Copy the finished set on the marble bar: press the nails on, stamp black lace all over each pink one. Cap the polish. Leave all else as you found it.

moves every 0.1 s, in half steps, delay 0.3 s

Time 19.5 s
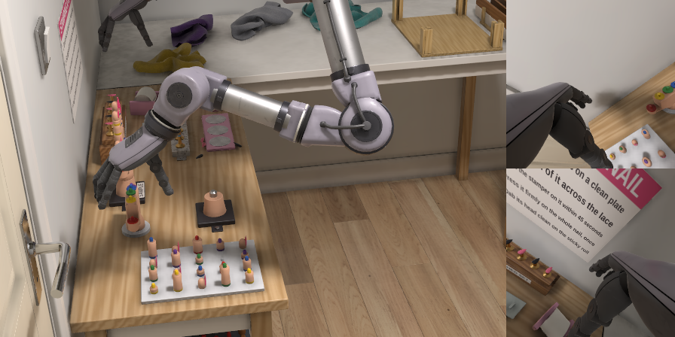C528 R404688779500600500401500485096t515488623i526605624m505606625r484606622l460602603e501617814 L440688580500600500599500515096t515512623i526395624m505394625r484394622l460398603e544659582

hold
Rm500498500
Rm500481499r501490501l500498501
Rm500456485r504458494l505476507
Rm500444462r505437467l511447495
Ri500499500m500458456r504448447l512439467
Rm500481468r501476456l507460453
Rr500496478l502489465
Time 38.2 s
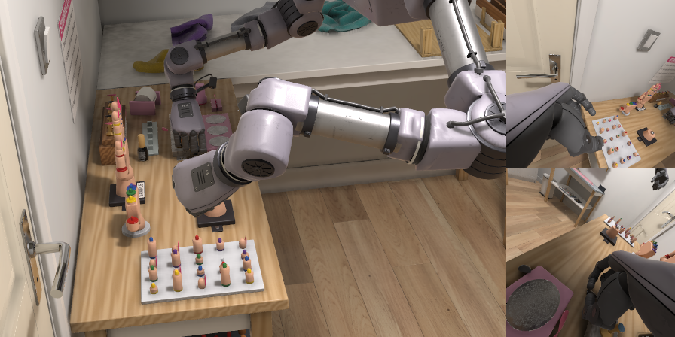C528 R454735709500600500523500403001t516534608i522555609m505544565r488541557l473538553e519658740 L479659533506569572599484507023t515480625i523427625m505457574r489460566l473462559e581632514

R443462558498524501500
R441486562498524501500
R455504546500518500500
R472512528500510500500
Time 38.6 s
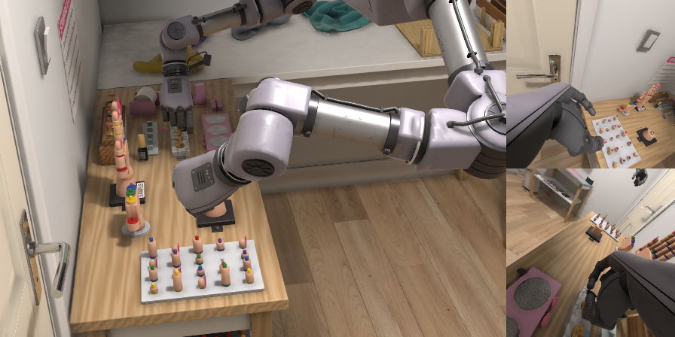C528 R446722717500600500509500400001t516534608i522555609m505544563r488542556l472539551e516648752 L479659534506569572599485507023t515480625i523427625m505457574r489460566l473462559e581632514

R488510511
hold
hold
hold
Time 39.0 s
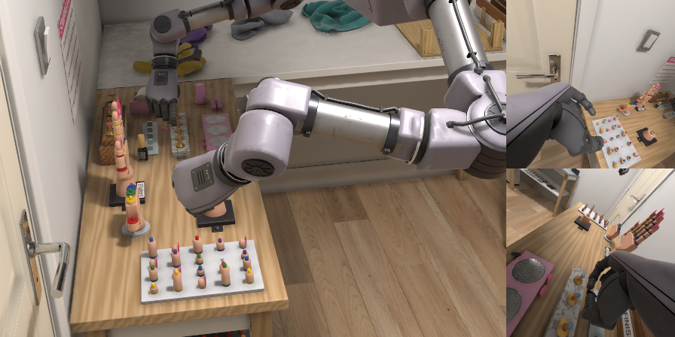C528 R437722725500600499498499400001t516534608i522555609m505545563r488543555l472540551e510645753 L479659534506569572599485507023t515480625i523427625m505457574r489460566l473462559e581632514

hold
R509506504500510500500
R518512508500520500500
R521516509500520500500
R513514506500514500500
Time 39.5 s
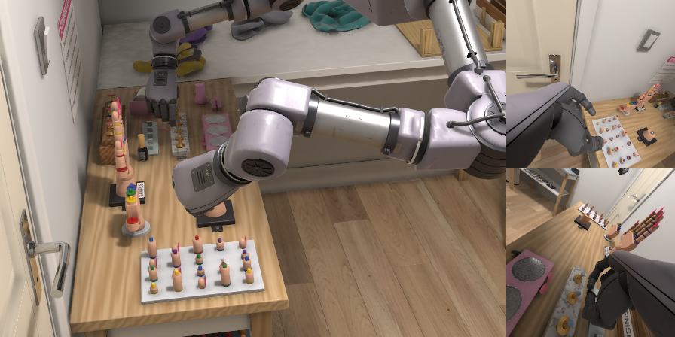C528 R437722726500600500498500400001t516534608i522555609m505545563r488543555l472540551e510646752 L479659534506569572599485507023t515480625i523427625m505457574r489460566l473462559e581632514

R506510503500508500500
R503506501t501505498i500495498
R500504500t500502499i500498499
Rt500499500i500501500
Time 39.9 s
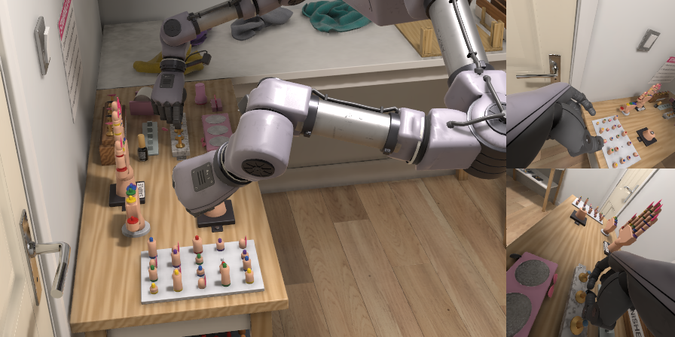C528 R441725727500600500485500401001t516534608i522555609m505545563r488543555l472540551e514644755 L479659534506569572599485507023t515480625i523427625m505457574r489460566l473462559e581632514

hold
Rt500498500i500503500m500500501r500500501l500500501
Rt500497500i500505500m500499502r500499502l500499502
Rt500495500i501506500
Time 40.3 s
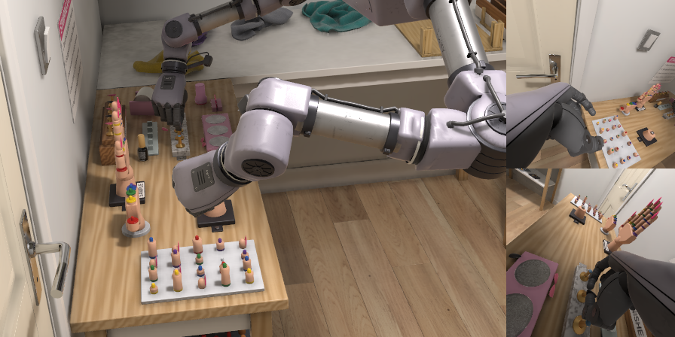C528 R441726727500600500484500401001t516533608i522555609m505545563r488543555l472540551e515644755 L479659534506569572599485507023t515480625i523427625m505457574r489460566l473462559e581632514

Rt500495500i501507500m500499505r500499505l500499504
Rt500498500m500500506r500499505l500499505
Ri500503501m500500506r500499506l500499505
Rm500500506r500499505l500499504
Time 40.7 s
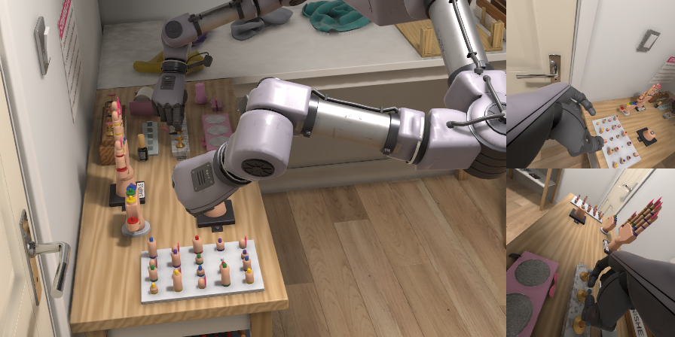C528 R441726727500600500484500401006t516530608i522560609m505544564r488542557l473539552e514644755 L479659534506569572599485507023t515480625i523427625m505457574r489460566l473462559e581632514

hold
hold
R497500499500496500500r500500501
R497500499500494500500t500502501i500498500m500500501
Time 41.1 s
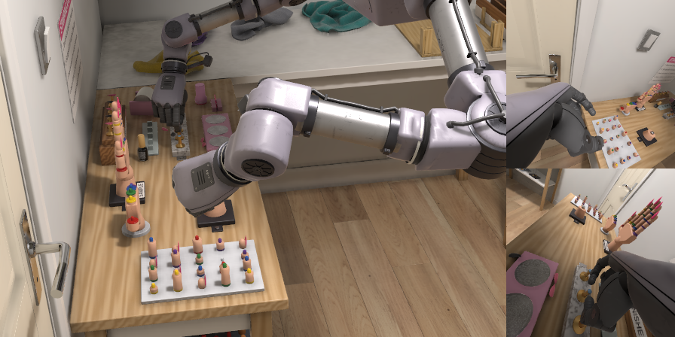C528 R441726727500600500484500401011t516528608i522565610m505543571r489540564l473538558e514644755 L479659534506569572599485507023t515480625i523427625m505457574r489460566l473462559e581632514

R497500499t500505501i500495500
R498500501500498500500t500505500i500495500
R500500500i500495500
Ri500495500
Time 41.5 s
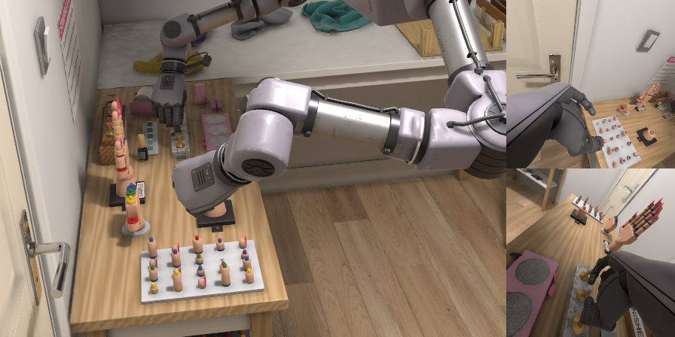C528 R440726727500600500486500401010t516529608i522564610m505543574r489540566l473537559e514644755 L479659534506569572599485507023t515480625i523427625m505457574r489460566l473462559e581632514

Rt500502500i500495500
Rt500502500i500495500
Rt500503500i500499499
Rt500504500i500500499
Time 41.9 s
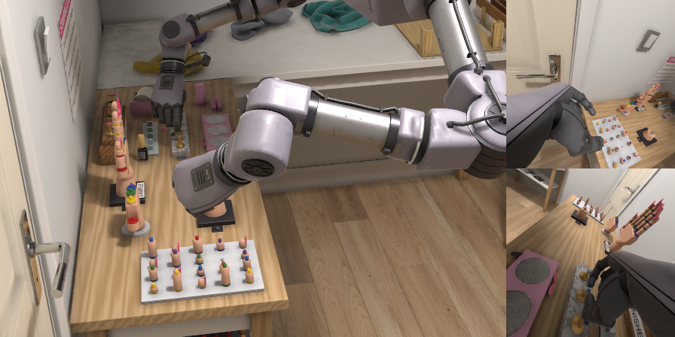C528 R440726727500600500487500401002t516534608i522558610m505543574r489540566l473537559e513645754 L479659534506569572599485507023t515480625i523427625m505457574r489460566l473462559e581632514

Rt500504500
Rt500504500
Rt500504500
Rt500504500
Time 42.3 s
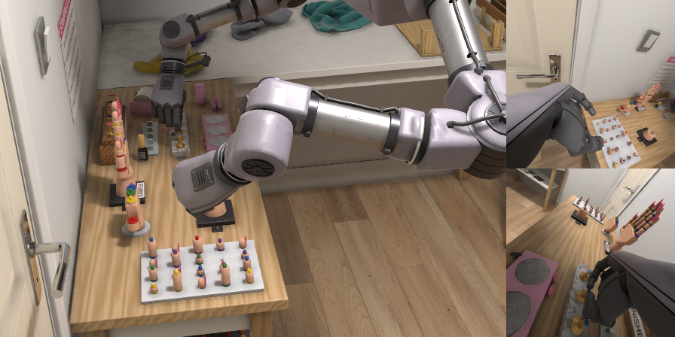C528 R440726727500600500487500401000t516536608i522557610m505543574r489540566l473537559e514645754 L479659533506569572599485507023t515480625i523427625m505457574r489460566l473462559e581632514

Rt500500499i500498499
Rt500502497i499495497m500500498r500500499l500500499
Rt501505496i500492496m500500497r500500497l500500497
Rt501504498i500495497r500500498l500500498
Rt500502500i500499500m500500501r500500501l500500501
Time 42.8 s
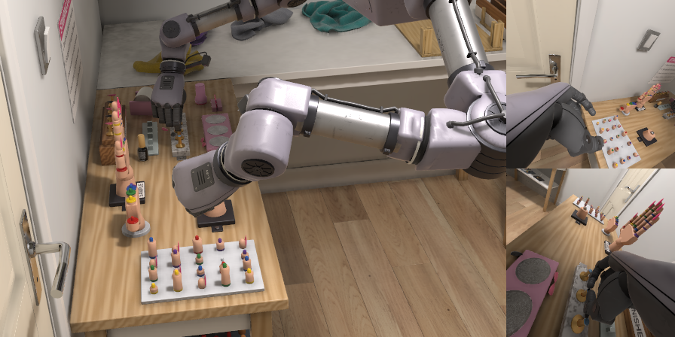C528 R440726727500600500487500401000t516540609i522557610m505543574r489540566l473537559e514645754 L479659534506569572599485507023t515480625i523427625m505457574r489460566l473462559e581632514

Rt500500501i500501500
Ri500502500m500500502
Rt500499500m500500501
Rt500495500i500503500
Rt500492500i500506500
Rt500490500i501507500
Ri500504500
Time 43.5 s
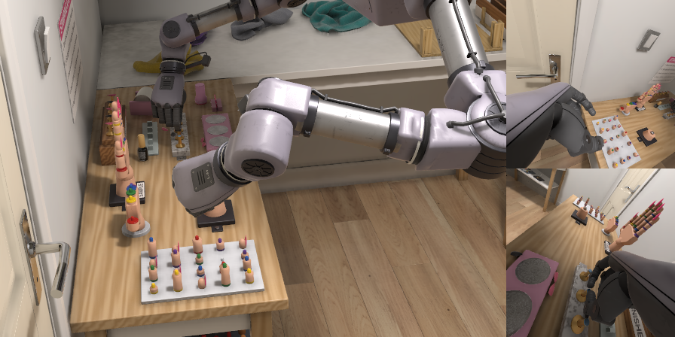C528 R440726727500600500487500401000t515539609i522558610m505543574r489540566l473537559e514645754 L479659534506569572599485507023t515480625i523427625m505457574r489460566l473462559e581632514

hold
hold
hold
hold
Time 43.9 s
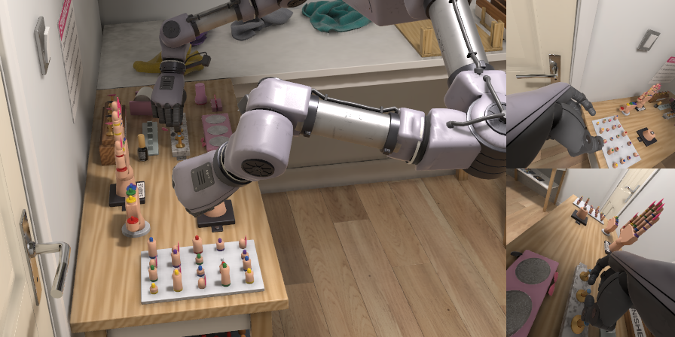C528 R440726727500600500487500401009t515530609i522565610m505543574r489540566l473537559e514645754 L479659534506569572599485507023t515480625i523427625m505457574r489460566l473462559e581632514

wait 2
Rt500504500i500498500
Rt500507500i499495500
hold
Ri499495500
Ri499495500
Ri499495500
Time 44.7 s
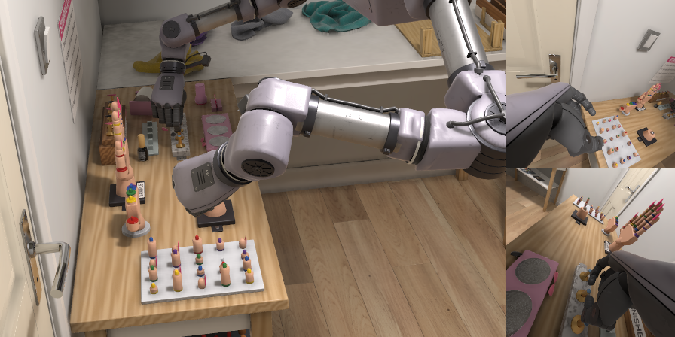C528 R440726727500600500487500401007t515531609i522563610m505543574r489540566l473537559e514645754 L479659534506569572599485507023t515480625i523427625m505457574r489460566l473462559e581632514

Rt500502500i499495500
Rt500504499i500500499
R499502503
Rt500504500
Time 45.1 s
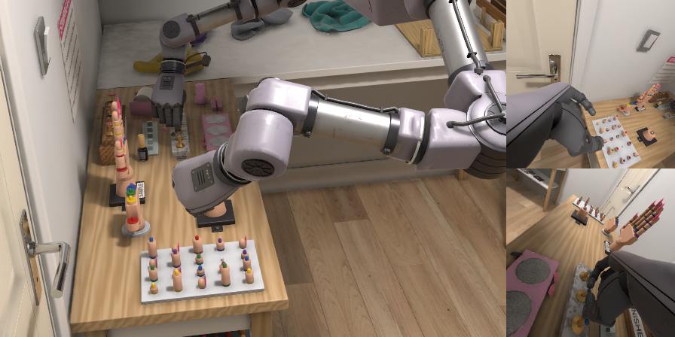C528 R440726727500600500487500401000t515535609i522557610m505543574r489540566l473537559e514645754 L479659534506569572599485507023t515480625i523427625m505457574r489460566l473462559e581632514

Rt500503500
Rt500503500
Rt500500499i500498499
Rt501502498i500496498m500500499r500500499l500500499
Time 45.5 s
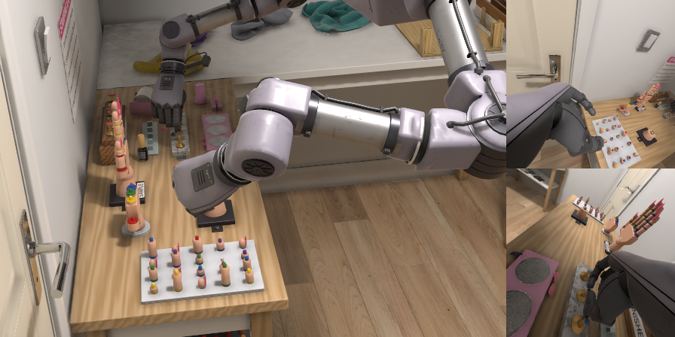C528 R440726727500600500487500401000t515540608i522557610m505543574r489540566l473537559e513645754 L479659534506569572599485507023t515480625i523427625m505457574r489460566l473462559e581632514

Rt501505497i499493497m500500497r500500497l500500497
Rt501506497
Rt501504498i500495498l500500499
Rt500502499i500499499m500500501r500500501l500500501
Rt500499500i500501500m500500502r500500502l500500502
hold
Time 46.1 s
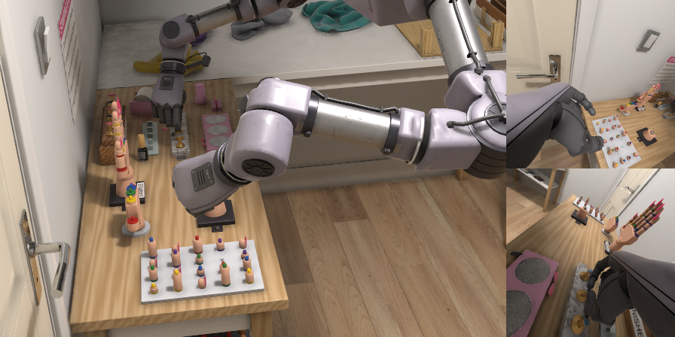C528 R440726727500600500487500401000t515540608i522557610m505543572r489540564l473537557e513645754 L479659534506569572599485507023t515480625i523427625m505457574r489460566l473462559e581632514

Rt500498500i500502500
Rt500498500
Rt500494500i500504500m500500501r500500501
Rt500491500i501507500l500500501
Rt500492500
Ri500503500
hold
Rt500499500
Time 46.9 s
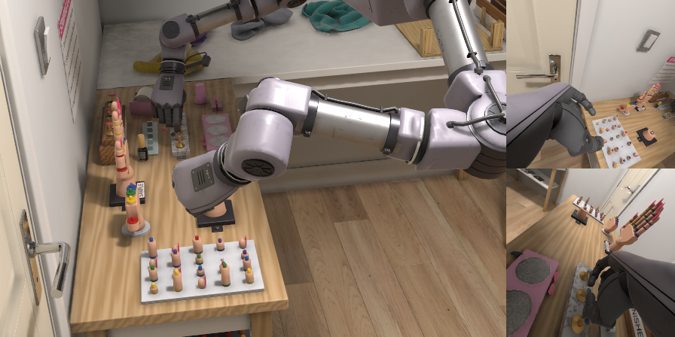C528 R440726727500600500487500401004t515534608i522562610m505543574r489540565l473537558e513645754 L479659534506569572599485507023t515480625i523427625m505457574r489460566l473462559e581632514

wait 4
R499492503504496500500
R499486505509492499500
R494486510516484500500
R494494513521480497500
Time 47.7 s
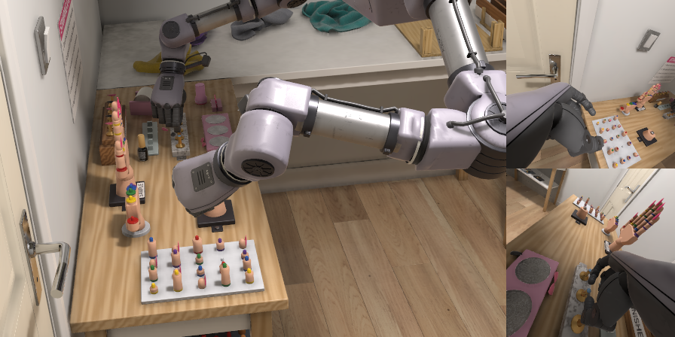C528 R440726727500600500487500401011t515529608i523565610m505543574r489540566l473537559e513645754 L479659534506569572599485507023t515480625i523427625m505457574r489460566l473462559e581632514

R495502507517486497500
R498508504
R499512503503498501500
R499514503
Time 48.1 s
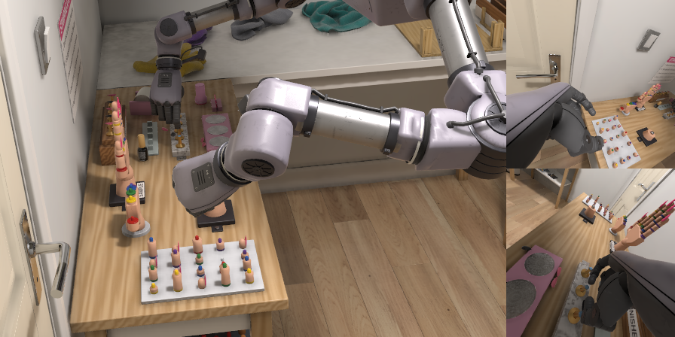C528 R439724730500599510497510401011t515529608i523565610m505543574r489540566l473537559e512646753 L479659534506569572599485507023t515480625i523427625m505457574r489460566l473462559e581632514

R500510500
hold
Ri500502503
hold
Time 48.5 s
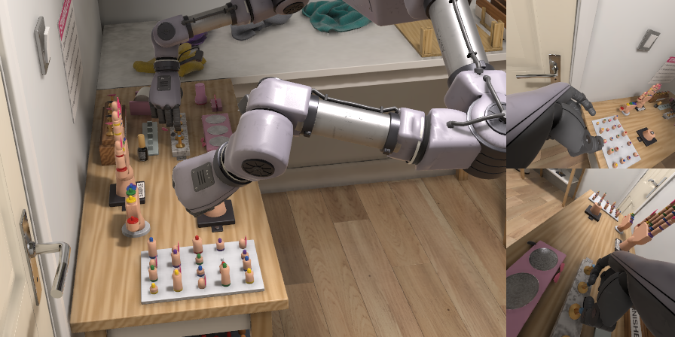C528 R439726730500599514500514401010t515529608i522564608m505543574r489540566l473537559e511648751 L479659534506569572599484507023t515480625i523427625m505457574r489460566l473462559e581632514

Ri500502504
Ri500503504
hold
Ri500504504
R500508504
R500512504
R500514507i500505505
R500514507
R500514507
Ri500506506
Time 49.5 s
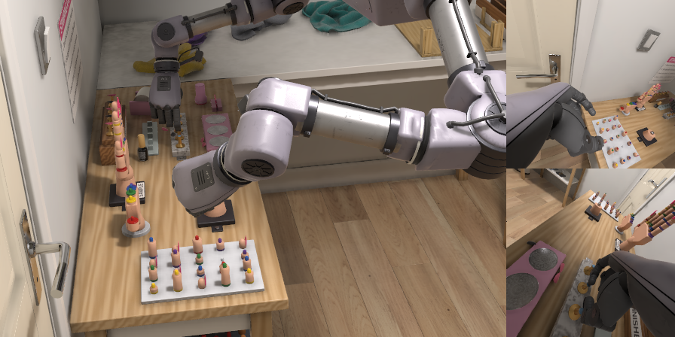C528 R439726730500599513501513401009t515529608i522563608m505543574r489540566l473537559e511648751 L479659534506569572599485507023t515480625i523427625m505457574r489460566l473462559e581632514

hold
Ri500506507
Ri500507507
hold
Ri500507507
R500514507i500508508
R501504506
R500494504
R501488502
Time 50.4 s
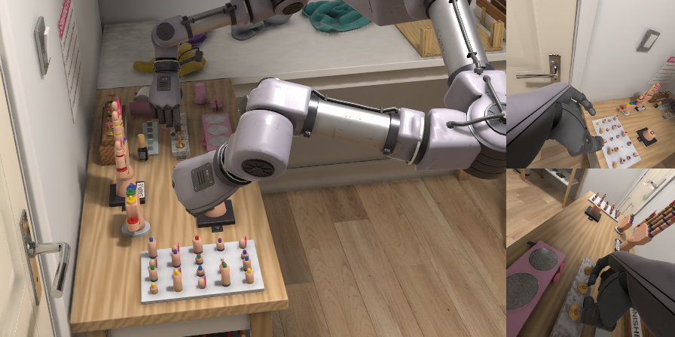C528 R439726730500599513501513401010t515529608i522563608m505543574r489540566l473537559e511648750 L479659534506569572599485507023t515480625i523427625m505457574r489460566l473462559e581632514

R501486497
R500490496i500503500
R500494500i500496495
Ri499494494
